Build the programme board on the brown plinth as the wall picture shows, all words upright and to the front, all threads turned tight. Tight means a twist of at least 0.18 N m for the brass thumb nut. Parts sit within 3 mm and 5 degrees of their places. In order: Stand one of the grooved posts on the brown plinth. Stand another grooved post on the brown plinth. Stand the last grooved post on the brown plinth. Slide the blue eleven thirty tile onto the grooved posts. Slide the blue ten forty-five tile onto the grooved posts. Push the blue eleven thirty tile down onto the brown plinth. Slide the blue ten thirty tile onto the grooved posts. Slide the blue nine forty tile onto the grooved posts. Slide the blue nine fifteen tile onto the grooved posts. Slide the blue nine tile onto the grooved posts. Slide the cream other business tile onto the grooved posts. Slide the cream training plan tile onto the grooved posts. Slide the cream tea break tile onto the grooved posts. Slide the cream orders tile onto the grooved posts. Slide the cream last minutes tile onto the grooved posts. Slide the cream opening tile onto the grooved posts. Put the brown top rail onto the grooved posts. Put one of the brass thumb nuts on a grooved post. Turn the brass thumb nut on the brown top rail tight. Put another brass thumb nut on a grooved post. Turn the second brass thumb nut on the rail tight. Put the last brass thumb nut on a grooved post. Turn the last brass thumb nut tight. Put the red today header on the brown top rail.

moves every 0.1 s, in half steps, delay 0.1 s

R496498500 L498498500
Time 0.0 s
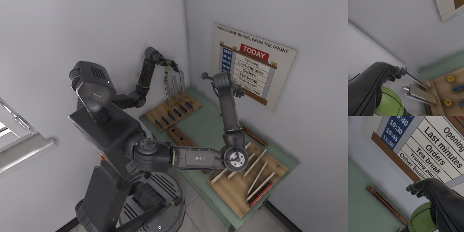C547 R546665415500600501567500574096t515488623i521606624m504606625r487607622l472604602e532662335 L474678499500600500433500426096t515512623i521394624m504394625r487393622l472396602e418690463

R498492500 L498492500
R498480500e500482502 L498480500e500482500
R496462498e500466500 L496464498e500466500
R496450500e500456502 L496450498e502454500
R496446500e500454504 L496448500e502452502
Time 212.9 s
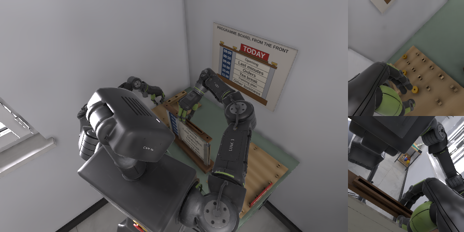C547 R492671395476595482423470443018t514530624i524563625m507563625r490543556l478542551e538623350 L450703464500600500411500454016t515469624i523438626m506438626r490460566l479461559e376656401

hold
R501500494502502500500
R503504494504504502500
R503504494506504501500e517508492
R503502494
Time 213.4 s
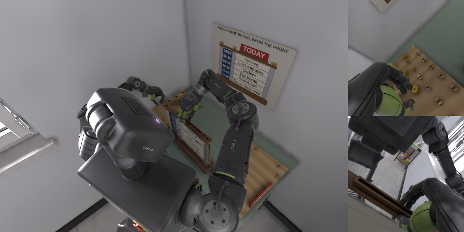C547 R492672395475596485422471444018t514530624i524563625m507563625r490543556l478542551e542624348 L450703464500600500411500454016t515469624i523438626m506438626r490460566l479461559e376656401

R501500494504502500500
hold
hold
hold
R502498498498500500500e492514505
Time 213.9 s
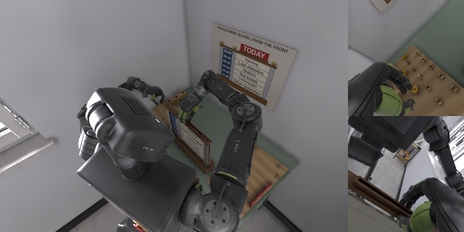C547 R492672395475596487422472444018t514530624i524563625m507563625r490543556l478542551e543623347 L450703464500600500411500454016t515469624i523438626m506438626r490460566l479461559e376656401

R504498498498498500500e492518503
hold
hold
R500498496
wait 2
R502504496
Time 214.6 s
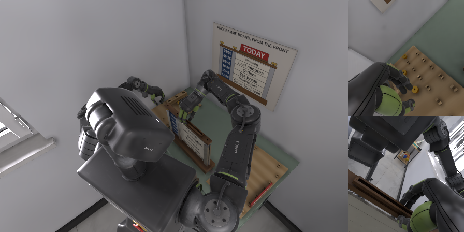C547 R492672395475596486422471444018t514530624i524563625m507563625r490543556l478542551e543626348 L450703464500600500411500454016t515469624i523438626m506438626r490460566l479461559e376656401

R500510496e498514498
R500512496e498520500
R500508496e498518500
R502504496
hold
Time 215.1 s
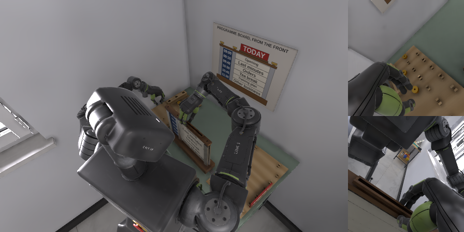C547 R492675395475596486422471444018t514530624i524563625m507563625r490543556l478542551e543629348 L450703464500600499411500454016t515469624i523438626m506438626r490460566l479461559e376656401

hold
hold
R500504496
R500510496
R502512498
R502510498
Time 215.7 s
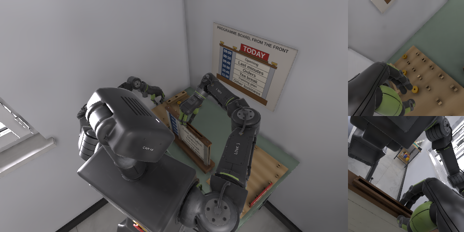C547 R492677395475596486422471444018t514530624i524563625m507563625r490543556l478542551e543630348 L450703464500600500411500454016t515469624i523438626m506438626r490460566l479461559e376656401

R500506496
hold
hold
hold
Rt501510497i499495499m500495498 L509504505t500510500i500489500m500489500
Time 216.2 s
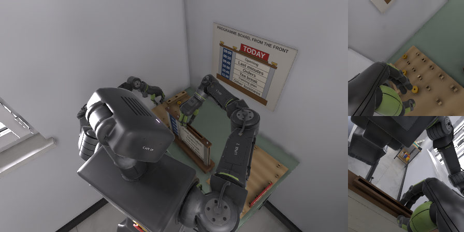C547 R492678395475596486422471444018t514530624i524563625m507563625r490543556l478542551e543631348 L450703464500600500411500454016t515469624i523438626m506438626r490460566l479461559e376656401

Rt500499500i500499500m500499500 L518514516500498500500
Rt500498500i500502500m500502500 L529534533500492500500
R502496496t500496500i500504500m500504500 L539554544502484500500
R502484498t500493500i500509500m500509500r500499502l500499501 L541570544502480500500
R502468496t501493500r500500504l501498505 L536576539502478502500
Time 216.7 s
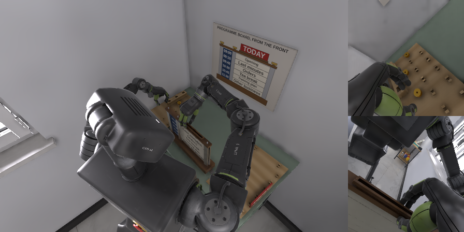C547 R492678395475596486422471444025t514527624i524566625m507566625r490543556l478542551e543630348 L457713472501600500415500447037t515479624i524427626m506427626r490460566l479461559e389663404

R505466493t501496500m500504500r500499504l500499504 L520564522
R515472486i500501500r500497504l501498504 L507544505502494500500
R538482474502496500500r500497504l500499504 L500522498
R563492462504490500500t500506501i500494500m499493500r500499506l501499505
R587496447506476501500t500502501i500498500m499498500r500500504
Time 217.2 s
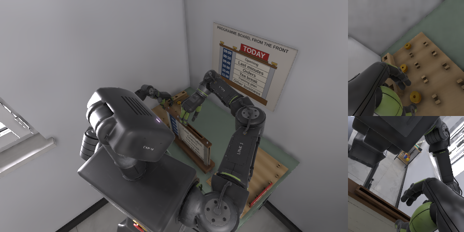C547 R500671390476596486424472441034t515522624i524571626m507571626r490540564l479539558e550627344 L460726477500600500420500440037t515479624i524427626m506427626r490460566l479461559e395667404

R602498436508462503500t501509499i500496499m500496499r500500501l501500500
R603498427511448505500t500505500i500494500m500494500r500500501l500501500
R603500424513440507500t500505500i500495500m500495500e542472460
R601500420513438507500t499503500i500496500m500495500l500500501e538446458
R600502416511438509500t500501500i500499500m500498500e535434450
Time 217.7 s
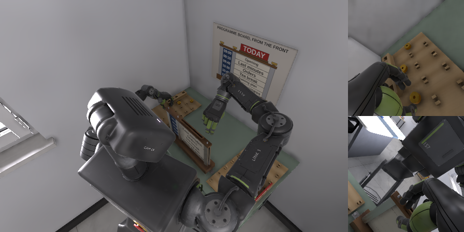C547 R528672372477596486461478411019t515530624i524564625m506563625r490540566l479539559e564620332 L460726477500600500420500440037t515479624i524427626m506427626r490460566l479461559e395667404

R598504412511438511500t501509497i499495499m500495498r500500498l500500499e531432447
R596508410509440511500t500502500i500497500m500499500r500500499l501500500e528436441
R591514407507440511500t500506498i500497499m500497499l500500499e534462434
R587518405505438514500t499497502i501500501m500501501r500500501l500500501e541488426
R581528402503438514500t500504499i500498499m500497499r500500499l500500499e542506421
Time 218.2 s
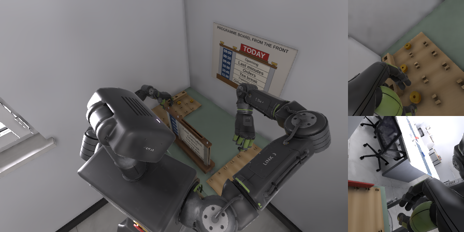C547 R551675350475595483512485402009t515536623i523560625m506560625r490540565l479539559e574608313 L460726477500600500420500440037t515479624i524427626m506427626r490460566l479461559e395667404

R575538402503440514500t500497501i500502501m500501501r500500501l500500501e540516420
R563556409501446512500i500501500e533524428
R548572421499454510500r500500501
R531584443499468506500
R517584464498482504500
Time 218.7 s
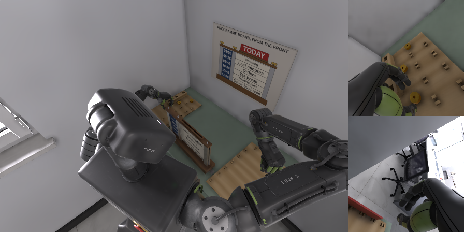C547 R569692326475593472559492420013t515533624i524561625m506560625r490540566l479539560e583615295 L460726477500600500420500440037t515479624i524427626m506427626r490460566l479461559e395667404

R506568483500492502500
R501546494
R500522498
R500506498
hold
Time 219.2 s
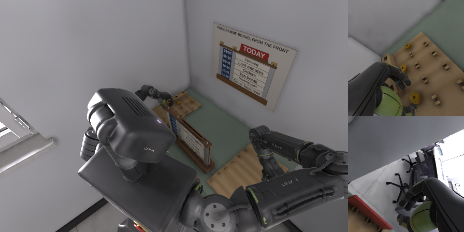C547 R570703324475592471562492422013t515533624i524561625m506560625r490540566l479539560e583620296 L460726477500600500420500440037t515479624i524427626m506427626r490460566l479461559e395667404

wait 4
R498498500
hold
hold
hold
L500516498
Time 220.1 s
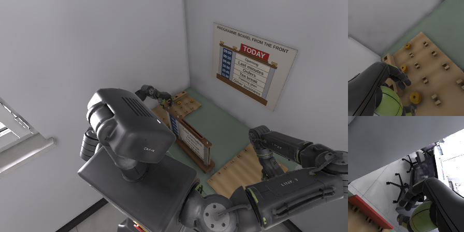C547 R569703324475592471562492422013t515533624i524561625m506560625r490540566l479539560e583620296 L460726477500600500420500440037t515479624i524427626m506427626r490460566l479461559e395667404

L498534498
R500498498 L498534498
L500522498
L500510498
L500500498500500500500
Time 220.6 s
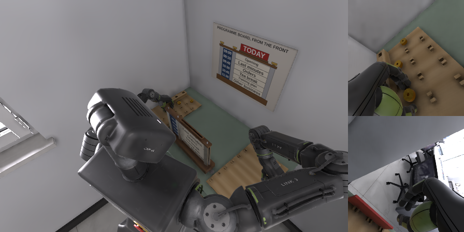C547 R570703324475592471562492422013t515533624i524561625m506560625r490540566l479539560e583620296 L460733477500600500420500440037t515479624i524427626m506427626r490460566l479461559e398670403

L500496498
Lt500495501i500506500m500506500
Lt500495501
Lt500495500i500506500m500506500
Lt500493500i500506500m500506500
Li500506500m500506500
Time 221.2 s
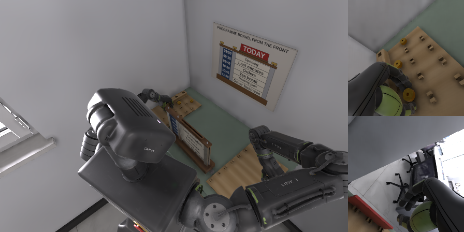C547 R570703324475592471562492422013t515533624i524561625m506560625r490540566l479539560e583620296 L460733477500600500420500440026t515474625i524433626m506433626r490460566l479461559e398670403

Lt500495500i500506500m500506500
Lt500496499i500503499m500502499
Lt501490497i499504498m500504498r500500498l500500499
Lt502484495i499506498m500506497r500500497l501500497
Lt502483495i499507498m500507497
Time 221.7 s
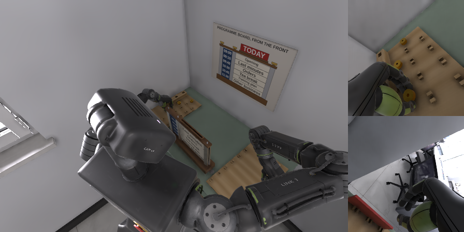C547 R570703324475592471562492422013t515533624i524561625m506560625r490540566l479539560e583620296 L460733477500600500420500440019t515470625i524437626m506437626r490460564l479461558e398670403

Li499509498m500508497r500500497l501499497
Lr500500497
Lr500500497l500500498
Lr500500497l500500498
hold
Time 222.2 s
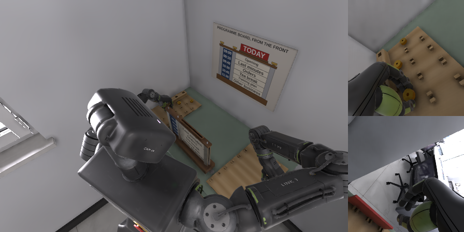C547 R570703324475592471562492422013t515533624i524561625m506560625r490540566l479539560e583620296 L460733477500600500420500440018t515470625i524437626m507437626r491460560l479460554e398670403

L500496498r500499497l500499498
L500482498
L500462498
L500434496500496500500r499499499l500499498
L501412492500490500500e471466509
L506392479500478500500
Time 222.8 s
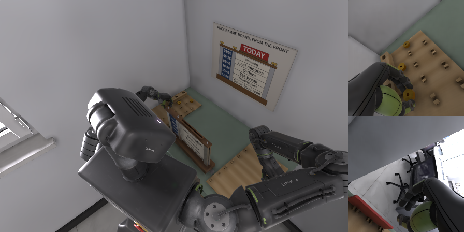C547 R570703324475592471562492422013t515533624i524561625m506560625r490540566l479539560e583620296 L461721476500600500422500437018t515470625i524437626m507437626r490459557l478458551e393665405

L511384465500466500500r500499499
L519388444500458500500
L525398425498456500500
L530408413498454500500
L531414405500454500500
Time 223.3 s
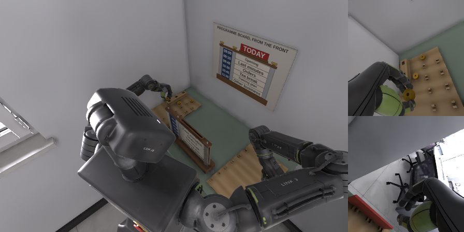C547 R569703324475592471562492422013t515533624i524561625m506560625r490540566l479539560e583620296 L465695463500600500446500416018t515470625i524437626m507437626r490458556l478458551e387658405

L532422400498454500500
L532424398498454500500
L532426396498454500500e577488527
L532428396498456500500e580456534
L531436405498468500500t503485496r500499500e564418536
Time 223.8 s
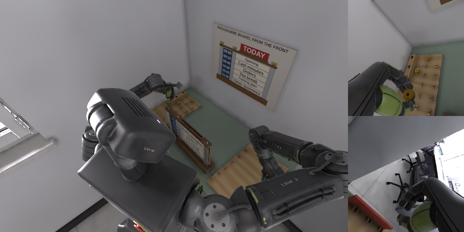C547 R570703324475592471562492422013t515533624i524561625m506560625r490540566l479539560e583620296 L475672433502600501490501400018t515470625i524437626m507437626r490458556l478458551e401654412

L526446415496480502500e543382532
L520454422496486502500e536368523
Re500502500 L518462422e537386512
L519476426498498500500e540416502
L515500444e530450499
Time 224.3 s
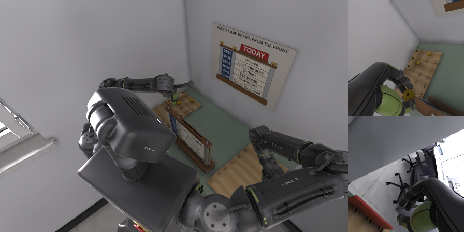C547 R570703324475592471562492422013t515533624i524561625m506560625r490540566l479539560e583620296 L481662412501600500502500400018t516470625i524437626m507437626r490457556l478458551e412625416

L509522467e518474498
L503532486e510486497
L498532496e500490498
L498518498
L498502498
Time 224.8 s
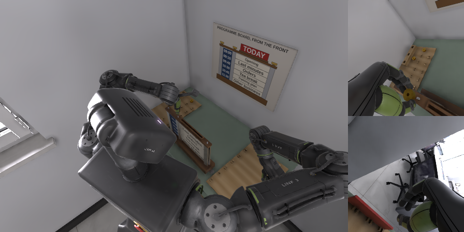C547 R570703324475592471562492422013t515533624i524561625m506560625r490540566l479539560e583621296 L482669408501600499502499400018t516470625i524437626m507437626r490457556l478458551e414621416

hold
hold
hold
hold
L496500500
hold
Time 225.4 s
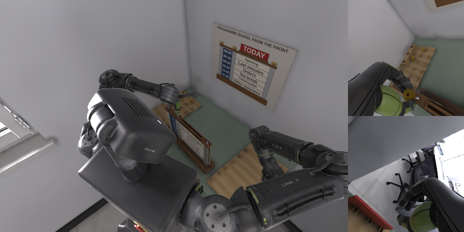C547 R570703324475592471562492422013t515533624i524561625m506560625r490540566l479539560e583621296 L482668408501600499502499400018t516470625i524437626m507437626r490457556l478458551e413621416

hold
L498508500
L496520500500500498500e498498498
L496526500502500496500e492488499
L496524500e494484499
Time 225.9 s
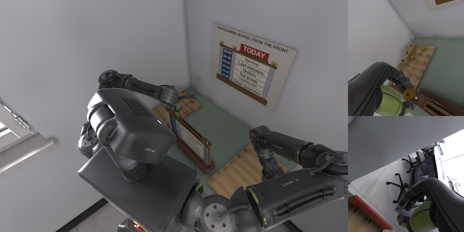C547 R570703324475592471562492422013t515533624i524561625m506560625r490540566l479539560e583620296 L482672408502600499502499400018t516470625i524437626m507437626r490457556l478458551e412620416

L496520498e502490498
L498512498e500494500
L500508500e502496500
L498506500
hold
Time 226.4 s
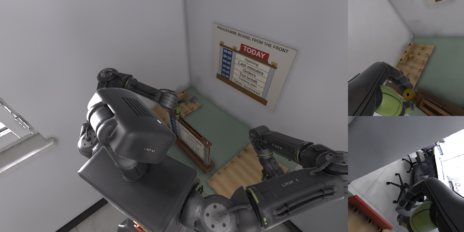C547 R570703324475592471562492422013t515533624i524561625m506560625r490540566l479539560e583620296 L482677408503600499502499400018t516470625i524437626m507437626r490457556l478458551e413618416

hold
L498498498
hold
L498498498500504500500
L498498498500534500500
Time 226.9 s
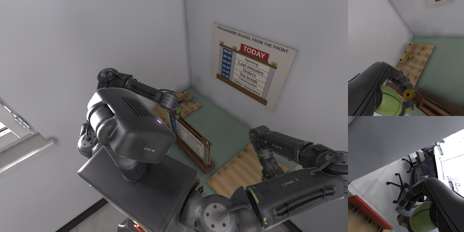C547 R570703324475592471562492422013t515533624i524561625m506560625r490540566l479539560e583620296 L482677408502600499498499400018t516470625i524437626m507437626r490457556l478458551e412618416

L498500500500570498500
L496500500500594498500
L494500501500604500500e391508475
Re496496504 L496500500502602500500t500484495e407502473
L498500500500592498500
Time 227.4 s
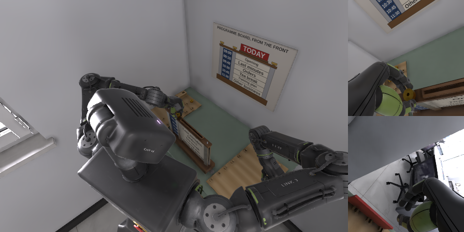C547 R569703324475592471562492422013t515533624i524561625m506560625r490540566l479539560e583620296 L481677408502600497428500431018t517470625i524437626m507438625r490457556l478458551e388620411

L500500500500584498500
L500500500500580498500e475504488
L500500500500576500500
L498500500500574500500
L500498498500576500500
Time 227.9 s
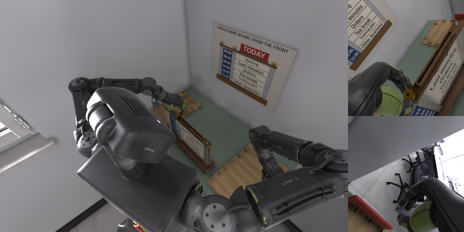C547 R570703324475592471562492422013t515533624i524561625m506560625r490540566l479539560e583620297 L482676409501600497400501497018t516470625i524437626m507437626r490457556l478458551e382622409

L500498498500578500500e528544515
L500500498500578500500
L498500498500582500500
L498498498500582500500t500488497i498508498m500505498
L500498498500562498500t500495499i499503499m500502499
